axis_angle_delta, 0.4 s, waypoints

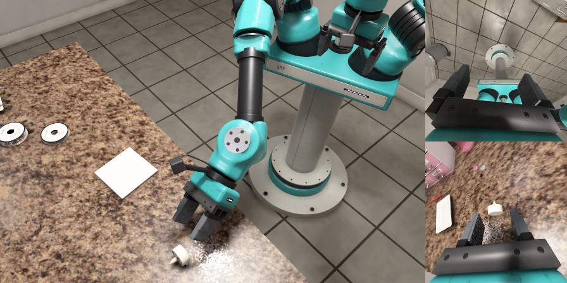R 954 -54 65, 82 -13 -56, -35 -89 -30, 52. L 525 77 241, 0 0 -100, -18 -98 0, 94. Camera 1206 132 680, -57 -32 -76, -50 87 1

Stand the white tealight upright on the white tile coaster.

right position: 3.5 0.0 -2.1; rotation: 0.54 0.67 0.50 1.3
left position: 0.0 0.0 0.0
